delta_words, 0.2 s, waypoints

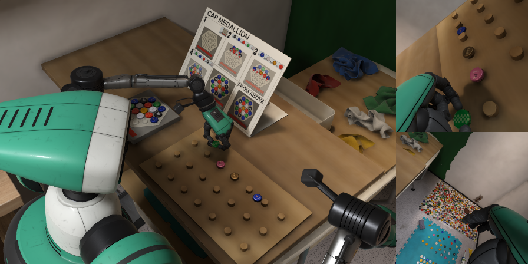R 297 689 410, 0 100 0, 82 0 57, 96, tips 15 -12 123, 21 106 124, 4 106 125, -13 107 122, -28 104 102. L 63 1026 984, -1 100 1, -74 -2 67, 13, tips 17 -27 107, 18 -65 108, 7 -44 67, -10 -41 59, -22 -41 54. Base. Camera 1914, 0 70 71, 100 0 0

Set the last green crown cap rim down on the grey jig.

R up 1 L left 46 up 1 away 35 tipaway 0 close 13t500497498i501505498m500500500r500500500l500500500 B500500500
